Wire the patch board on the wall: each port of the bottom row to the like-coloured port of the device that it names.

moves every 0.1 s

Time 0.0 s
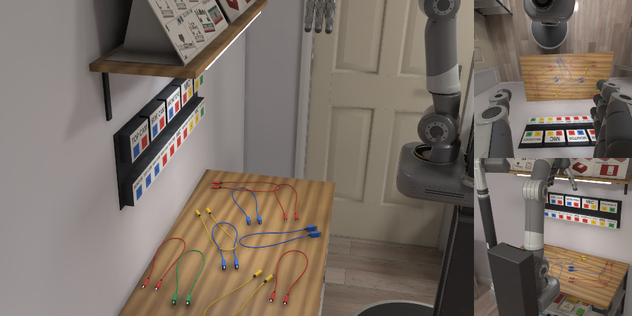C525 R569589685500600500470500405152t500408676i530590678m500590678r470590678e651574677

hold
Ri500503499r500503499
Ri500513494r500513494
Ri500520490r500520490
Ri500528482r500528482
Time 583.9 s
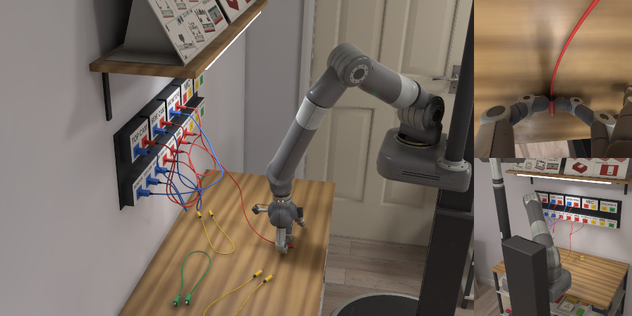C525 R545768649512599503529494595007t500481658i530625656m500512661r470623658e583612643

Rt500499500i500499501m500498499
Rt500507496i500495504m500487492r500499501
Rt500514491i500493506m500477483r500495504
Rt500518489i500493506m500472478r500492507
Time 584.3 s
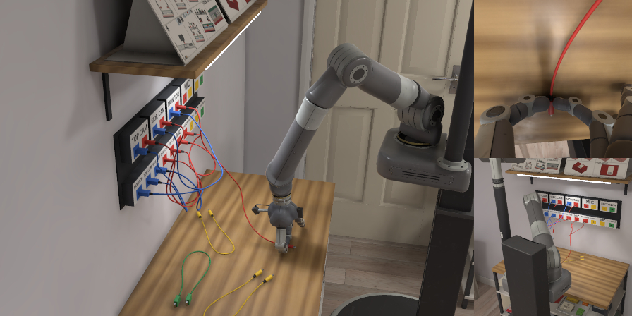C525 R545769649512599503529494595003t500483656i530620661m500509659r470620661e583612643

Ri500492506m500473480r500491507
Rt500518490i500492506m500472480r500492506
Ri500492506r500492506
Ri500492505r500492505
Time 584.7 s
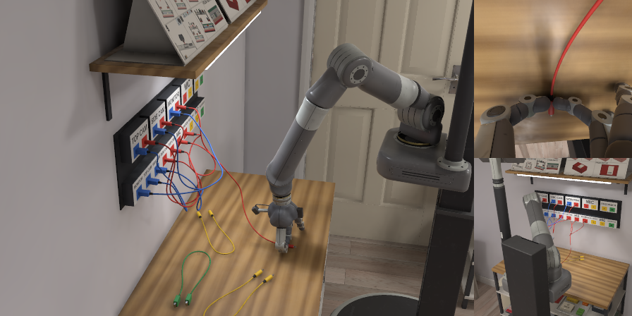C525 R545769649512599503529494595003t500483656i530614665m500509659r470611668e583612643

Ri500492505m500471479r500493504
Ri500492505r500497502
Ri500492505r500495503
Ri500492505r500494503
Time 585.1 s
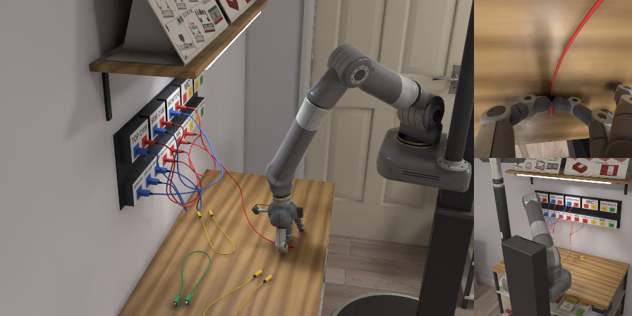C525 R545769649512599504529493595002t500483656i530612667m500509660r470605672e583612642

R501501499t500518489i500492505r500497502
R501500498i500492505r500497502
R500496497i500492505r500496502
R500488498i500492505m500471478r500498501
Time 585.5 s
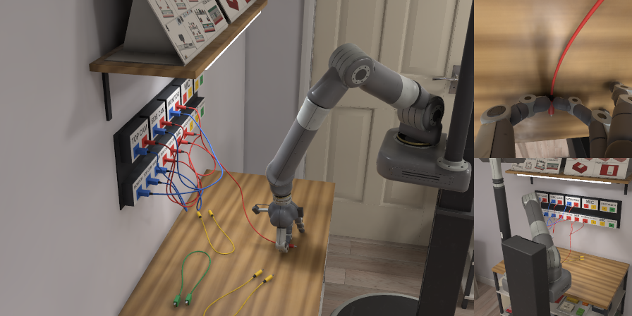C525 R546767648512599504529493595002t500484657i530607670m500509660r470601674e584612642

R500480499i500492505
R500477500i500491504r500499500
R500478500
R500485500i500494503
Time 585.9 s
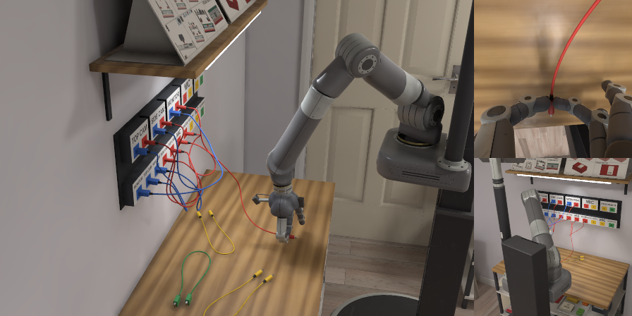C525 R546758648512599503529494595002t500484657i530597675m500509660r470600674e588605643

R500493500r500497501
R500498500i500498501r500496502
R500499500
hold
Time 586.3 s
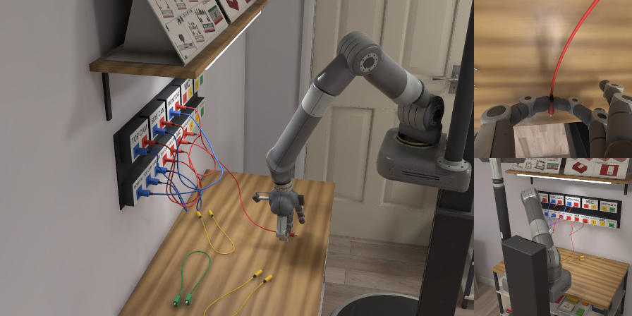C525 R546757648512599503529494595002t500484657i530594676m500509660r470596676e589604643

hold
R499498500
R498495501
R497487502500502500500
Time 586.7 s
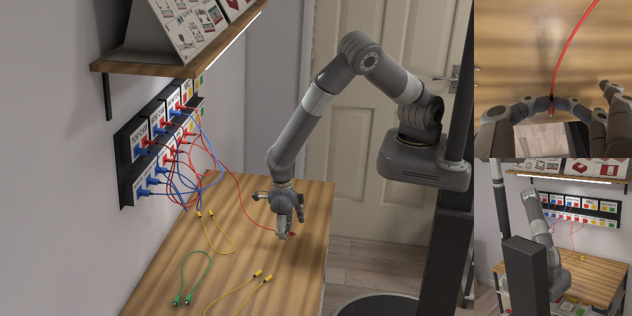C525 R545756648512599503529494595002t500484657i530594676m500509660r470596676e589603644

R496480503499505501500
R496474505497512502500
R497470509495520503500
R498466512493528503500
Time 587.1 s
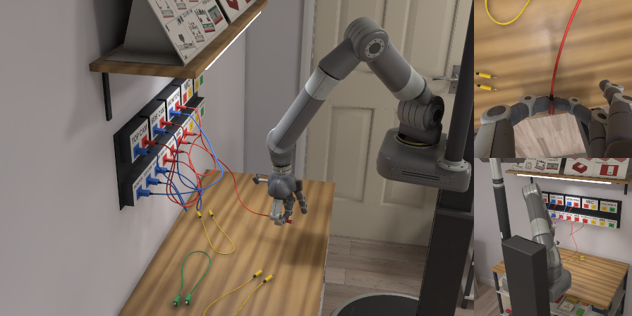C525 R543743651508600495551500586002t500484657i530594676m500509660r470596676e594595649

R501465513491533503500
R502465514489535502500
R502465514488535500500
R501465514488535498500
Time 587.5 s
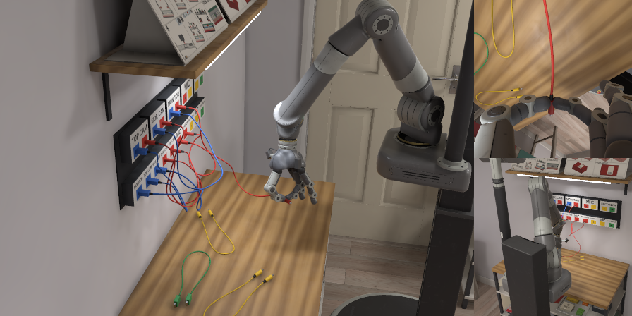C525 R544727656498597477588513546002t500484657i530594676m500509660r470596676e603582662

R501466514487534496500
R500466514486534495500
R499466515485533494500
R497466515484532492500
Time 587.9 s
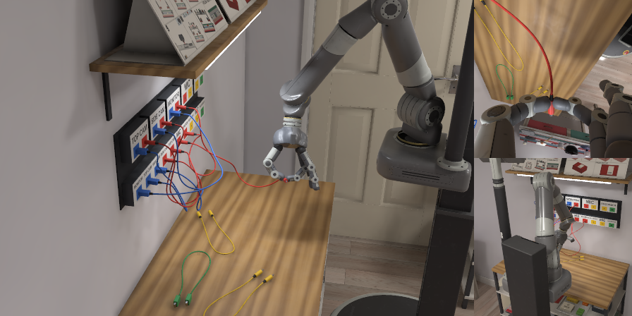C525 R543712662489591460599510493002t500484657i530594676m500509660r470596676e612574674

R494466515483532490500
R489466516482531489500
R486466517482530489500
R482467518481529487500
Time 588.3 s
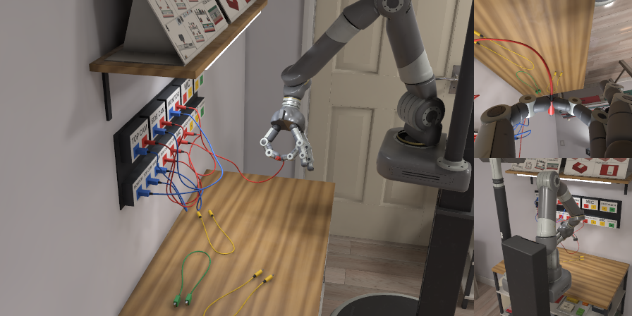C525 R538697669480580444584486448002t500484657i530594676m500509660r470596676e618571682

R478467518480528486500
R475467519479527485500
R475467519479526484500
R475467519478524482500
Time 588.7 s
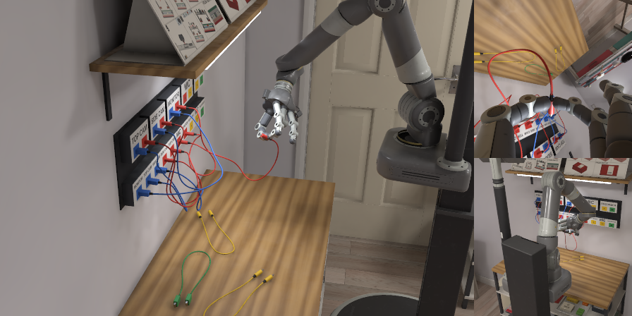C525 R528681677471567431550449430002t500484657i530594676m500509660r470596676e615572688

R474467519477523482500
R473468519477521481500
R473468518477519481500
R471472517478517482500
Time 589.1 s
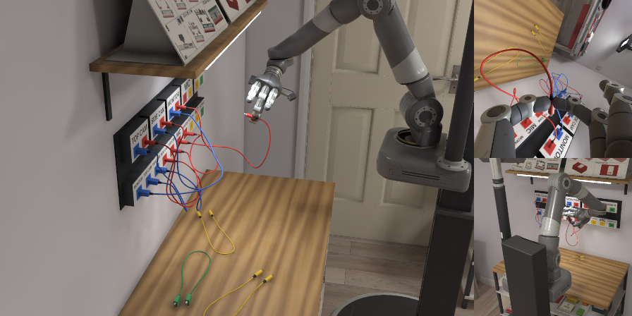C525 R516666685465551421510418443002t500484657i530594676m500509660r470596676e610575694

R469477516481513484500
R465484514486509489500
R461489512490506493500
R458494510494503496500
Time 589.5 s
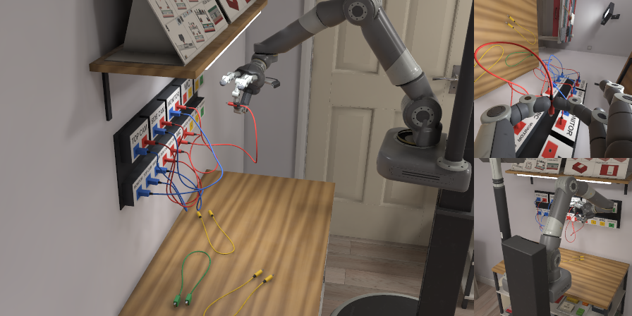C525 R500659691462541417489409460002t500484657i530594676m500509660r470596676e600581701

R457498509e471523508
R460501508499501500500
R465501507
R473500506
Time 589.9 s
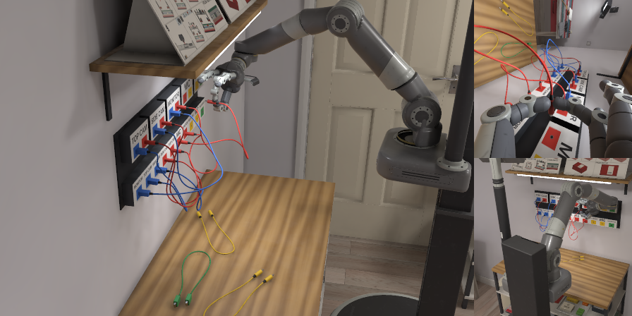C525 R484659695462540417488409461002t500484657i530594676m500509660r470596676e589591705

R480500504
R488501502
R494500501
hold
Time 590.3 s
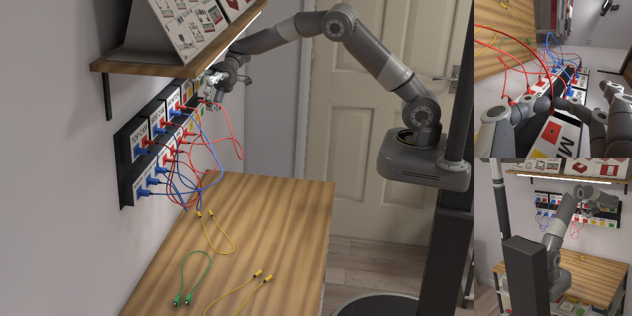C525 R479659695462540417489409461002t500484657i530594676m500509660r470596676e585595707

hold
hold
hold
hold
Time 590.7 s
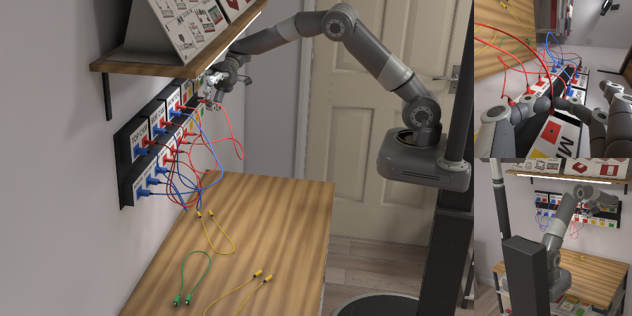C525 R479659695461540417489409461002t500484657i530594676m500509660r470596676e585595707

hold
hold
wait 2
R500500500501500500500
R500499501503499499500
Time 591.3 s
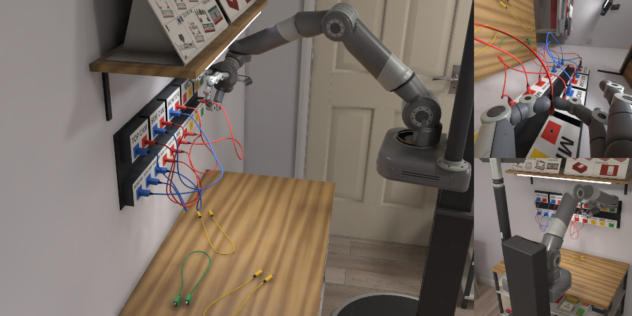C525 R479659695461540417489409461002t500484657i530594676m500509660r470596676e585595707

R499498502505498498500
R499498503506498497500
R499498502505499498500
R499498501504499499500
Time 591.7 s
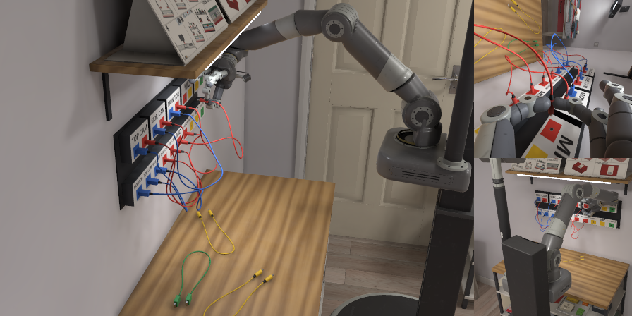C525 R478659696465548420487412454002t500484657i530594676m500509660r470596676e585595705

hold
hold
R498500501
R495500501501500499500
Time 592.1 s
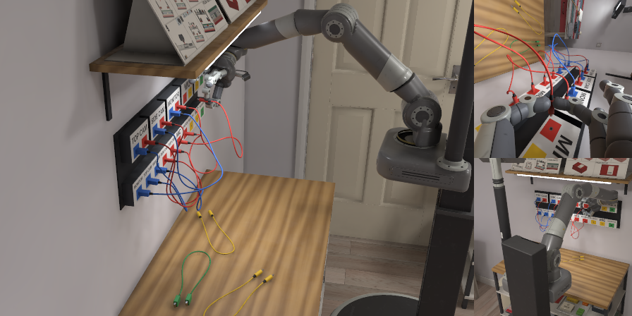C525 R478658697465550420487413452002t500484657i530594676m500509660r470596676e584596705

R489499502502500499500
R484499503503500499500
R484500504
R487500503502500499500
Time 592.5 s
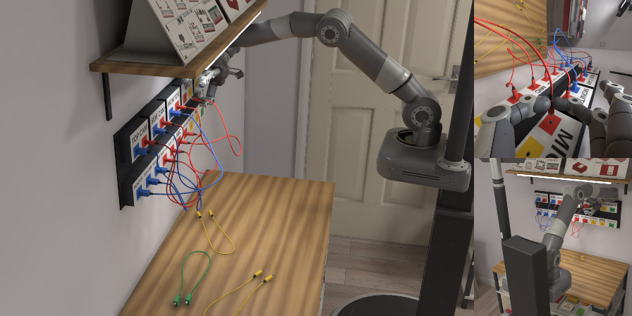C525 R472658698467553422485415449002t500484657i530594676m500509660r470596676e580600707

R490499502
R492499501
R493500502
R494499503499501501500
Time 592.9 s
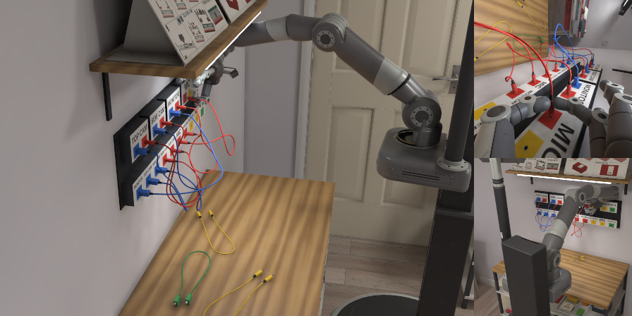C525 R468658699467554423485416448002t500484657i530594676m500509660r470596676e578604708

R496498503
R498497504
R498497505
R498497505
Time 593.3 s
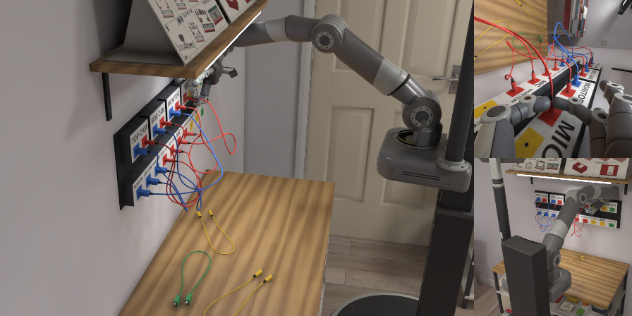C525 R468658699467553422485416448003t500483657i530594676m500509660r470596676e577605709

hold
hold
hold
R497498503
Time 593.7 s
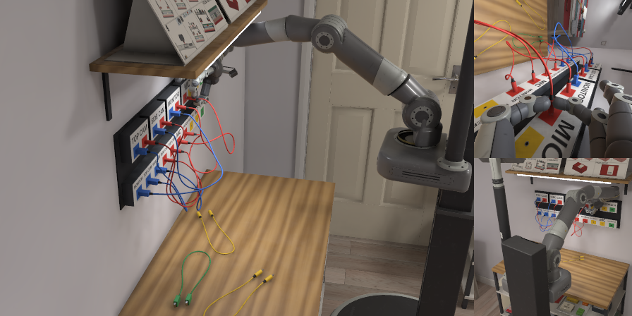C525 R468658700467553422485416449003t500483657i530594676m500509660r470596676e577605709

R495498504
R493498504501502501500
R491498504
R493498504
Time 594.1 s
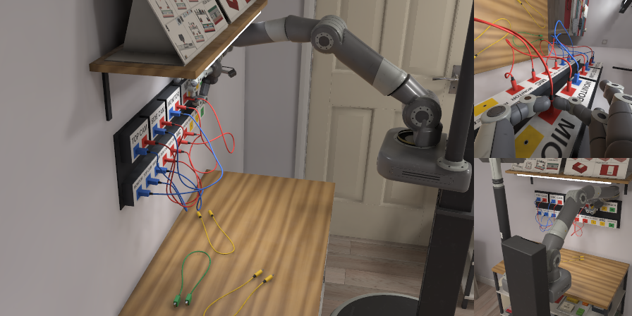C525 R466658700466554423484416448003t500483657i530594676m500509660r470596676e577606709

R493499504500501501500
hold
hold
R496498503500501501500
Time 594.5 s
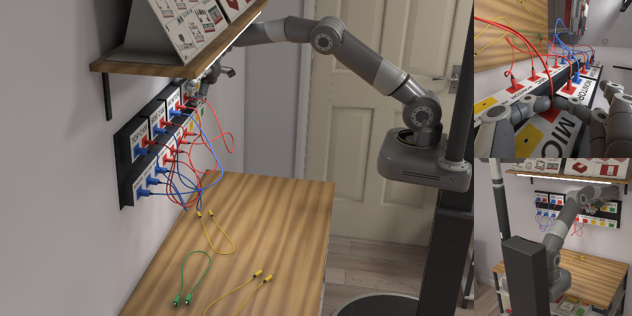C525 R466658700466554423485416448003t500483657i530594676m500509660r470596676e576606709

R495498503
hold
R494498504
hold
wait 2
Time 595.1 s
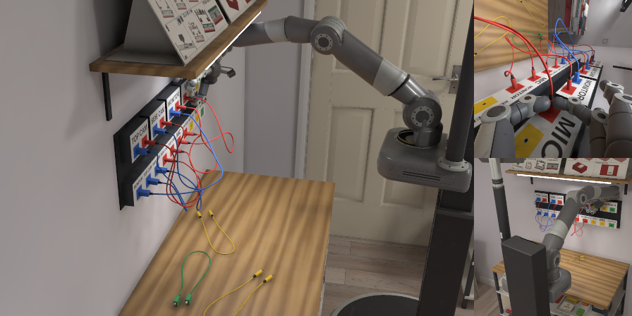C525 R466658700465554423485416448003t500483657i530594676m500509660r470596676e576606709

R498499502
R501500500
R502500500
hold
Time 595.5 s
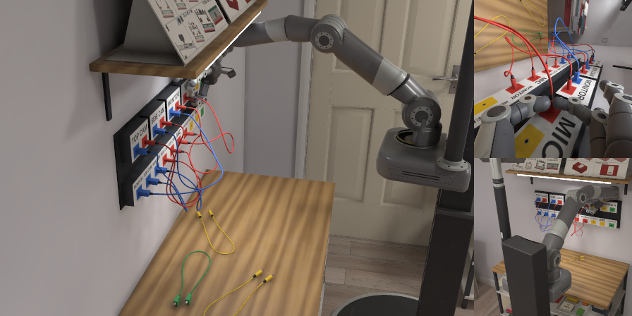C525 R466658700465553423485416448003t500483657i530594676m500509661r470596676e577605709

hold
R501500501t500514491m500477483r500499500
Rt500505497m500491495
Rt500499500m500501500r500501500
Rt500498500m500502500r500501500
Rt500496500m500503500
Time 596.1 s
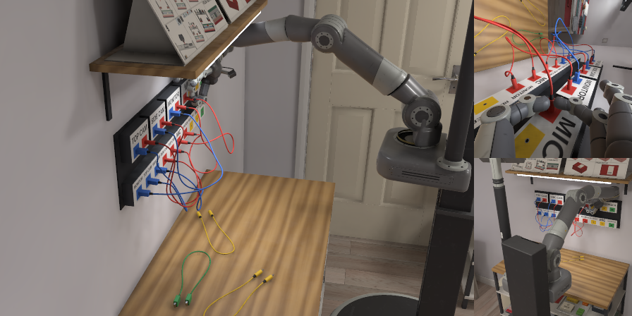C525 R466658700465554423485416448006t500482657i530594676m500511661r470596676e577605709

Rt500495500m500503499
Rt500493500i500514493m500509499r500514492
Rt500496500i500517491r500521487
Rt500500501i500521488m500505500r500520487
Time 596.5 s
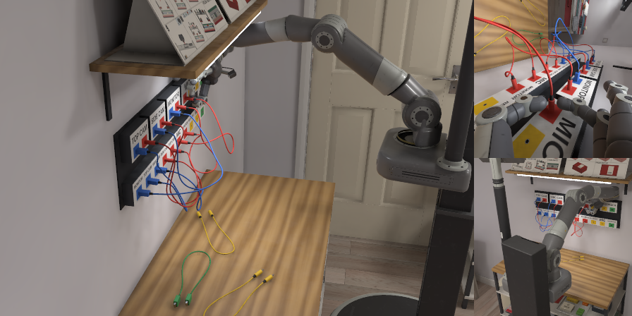C525 R466658700464554423485416448018t500477657i530604672m500518660r470606671e577605708

Ri500518488r500515489
Ri500513490r500510492
Rt500501500i500508493r500507494
Rr500505496
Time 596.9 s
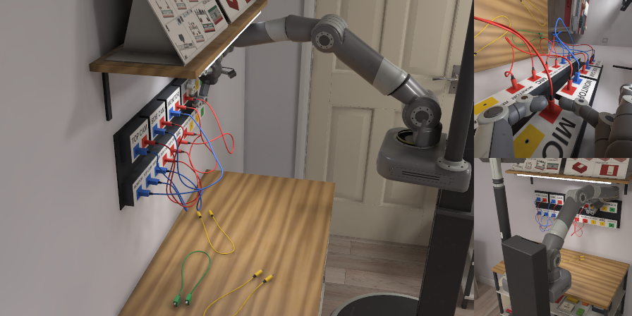C525 R466658700464554423485416448018t500478658i530622659m500520660r470622659e577605708

hold
Ri500502499
R501499502
R502498504
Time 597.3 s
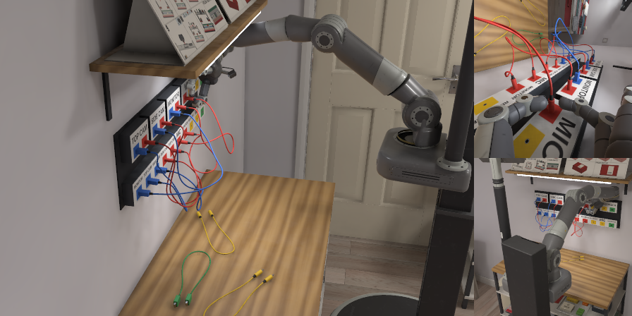C525 R466658700464554423485416448018t500478658i530625657m500520660r470625657e577605709

R505496510
R510495515
R521497515i500502498
R533501512
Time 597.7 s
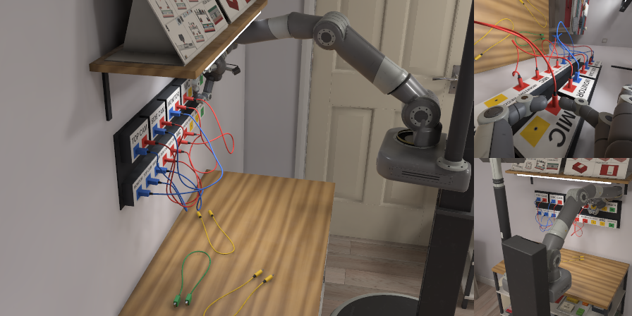C525 R471657706464554423485416448018t500478658i530623659m500520660r470625657e580602710

R543505509
R549508506i500503497
R554510502e527471487
R557510496e529472484
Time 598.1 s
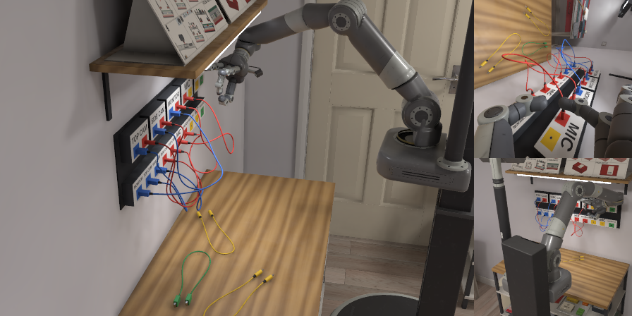C525 R492660709463553424485416448018t500478658i530623659m500520660r470625657e592589706

R556514489502499499500
R552520484505500499500
R543529476508501498500
R535537469511502498500
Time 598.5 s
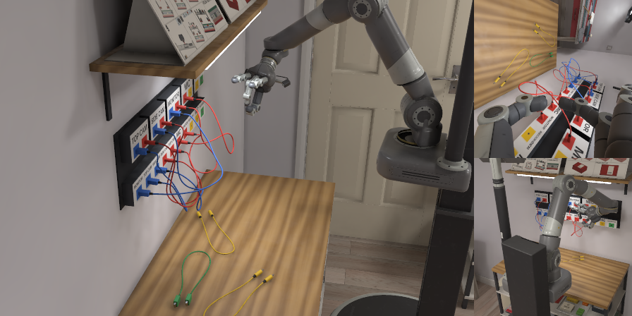C525 R514669702462558428484419444018t500478658i530622659m500520660r470625657e605578698

R527544464514503498500
R522548461516504498500
R518551460517504498500
R514551460518504497500
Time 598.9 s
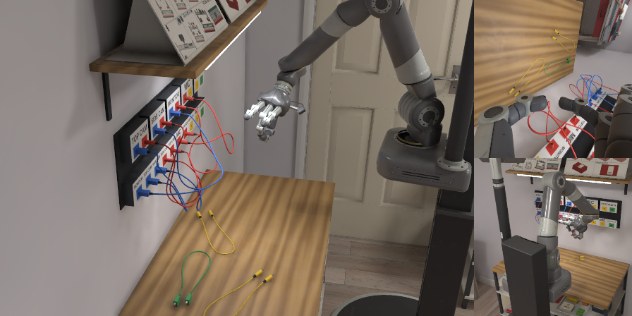C525 R524690685460573444479433428018t500478658i530622659m500520660r470625657e614573687

R507552461518504497500
R501552462518504498500
R493553464518504498500e480514462
R486553464518505498500e473522454
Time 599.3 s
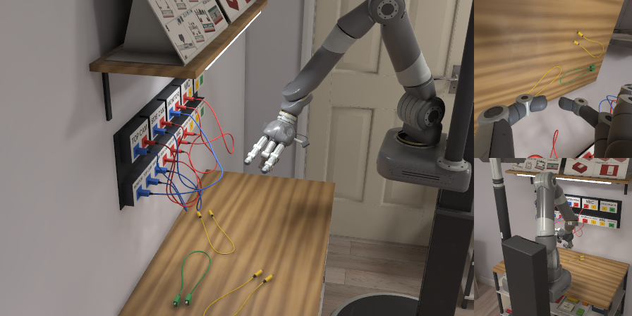C525 R525713669461586467472455415018t500478658i530622659m500520660r470625657e610576674

R481554464518505498500e470530449
R478553465517504498500e470538444
R476547470515504499500
R475541475512503499500
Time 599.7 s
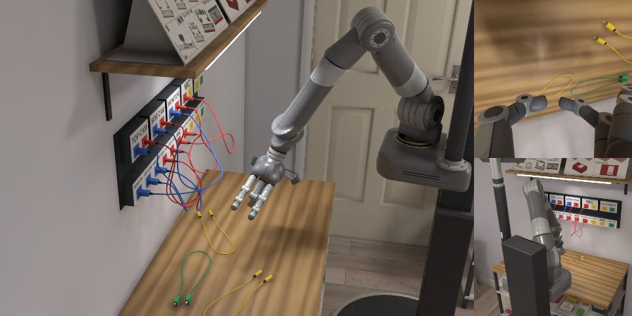C525 R517736656463593493466479408018t500478658i530622659m500520660r470625657e598591650

R474535480509502499500
R471531485507502500500
R469527490
R468522495501501500500
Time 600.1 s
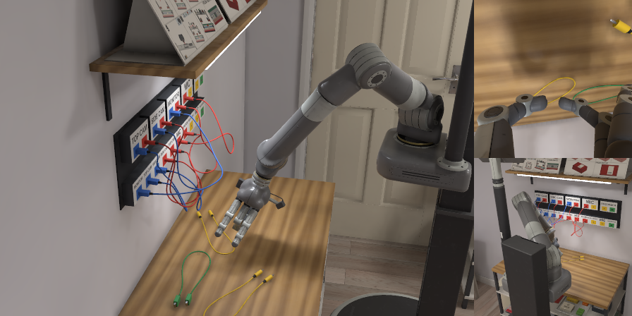C525 R505751649465594504463490407018t500478658i530622659m500520660r470625657e592611631

R469518498
R471516499
R479513499
R487507500
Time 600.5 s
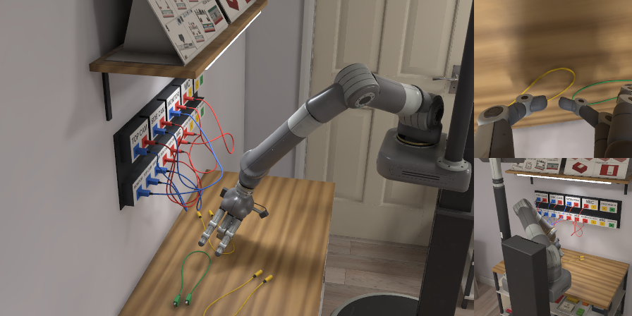C525 R493758649465594504463490408018t500478658i530622659m500520660r470625657e586624629

R495502500
R498500500
hold
R500500500
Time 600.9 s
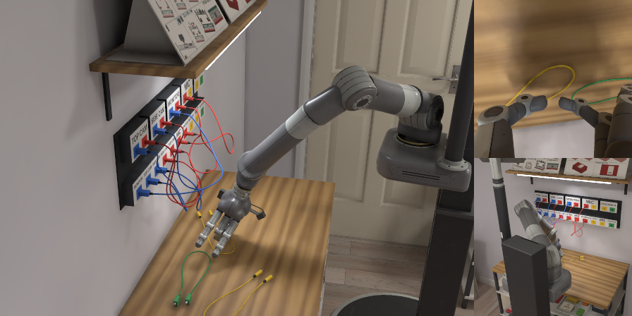C525 R492759649465594504463490408018t500478658i530622659m500520660r470625657e585625629

hold
R500501500
R500502500
R500507500
R500512500
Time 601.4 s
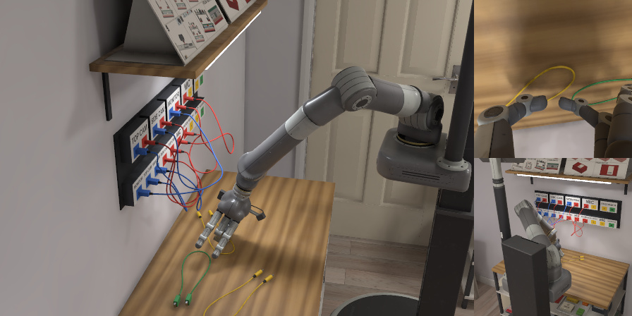C525 R492760648465594504463490408018t500478658i530622659m500520660r470625657e584626629

R500517501
R501519500
R505515499
R512509499499499499500
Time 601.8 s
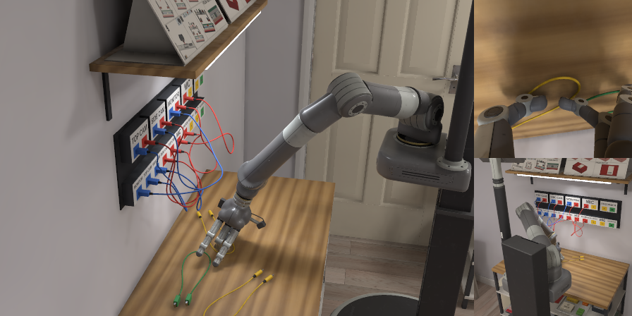C525 R493768648465594504463490408018t500478658i530622659m500520660r470625657e582630630

R519504499499499498500
R524503498499500497500
R526502497499500496500
R526502498498500496500t500498502
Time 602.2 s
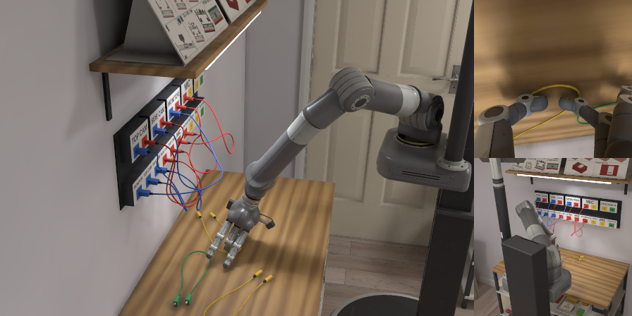C525 R501768648468595503463490408017t500479657i530622659m500520660r470625657e583626630

R527502499498499497500
R527502499498498497500
R528502501499496496500t500497502
R530503504500492495500e497485517
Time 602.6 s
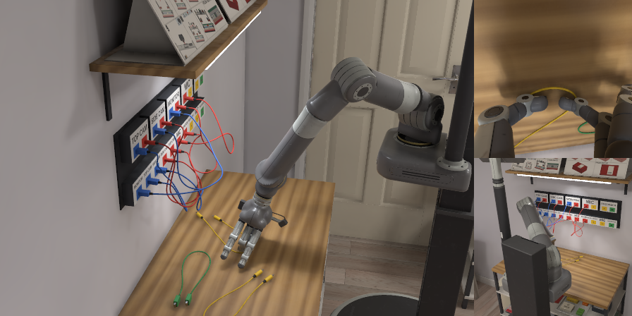C525 R513768647473596500466490406017t500479657i530622659m500520660r470625657e584619634

R533502508500486495500e494482525
R534502511500482495500e492481529
R535502513500480496500t500497502e491483532
R535502513500480496500e492484532
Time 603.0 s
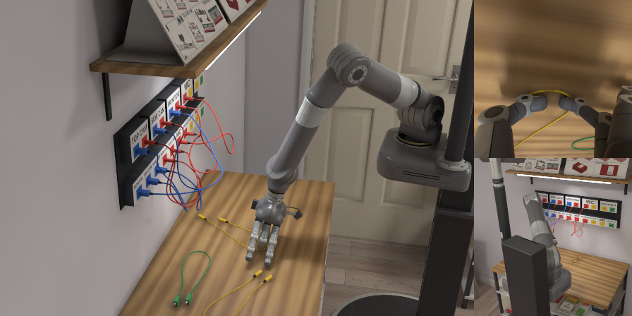C525 R527768651479598495490493401017t500479657i530622659m500520660r470625657e582611645

R535502514500479496500t500496503
R534502515500479496500
R534502517499479497500
R533502519499479497500
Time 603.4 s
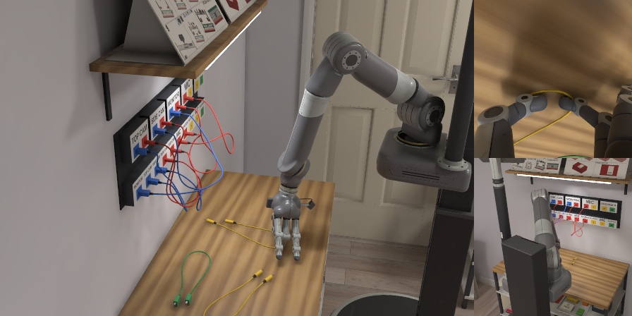C525 R541768657486599490521493403018t500478658i530622659m500520660r470625657e580606657

R530502524500480497500
R528503527501480498500e498500506
R526503531501480498500e497502505
R525502534501480498500e495503507
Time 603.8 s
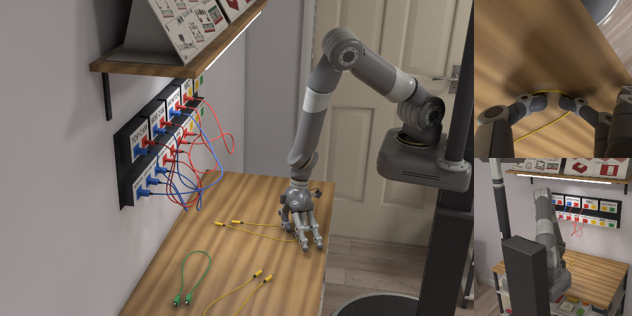C525 R553768668492599488550494414018t500478658i530622659m500520660r470625657e580605660

R524502535500480499500e494503509
R524502535500480499500
R524503536501481499500
R523503536501482499500
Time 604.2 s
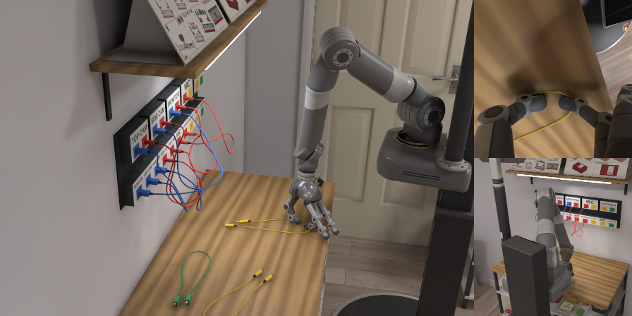C525 R563768683496599488573494432018t500478658i530622659m500520660r470625657e577606664

R521502537500484499500
R519502538500487498500
R515502539500489499500
R513503540501491499500
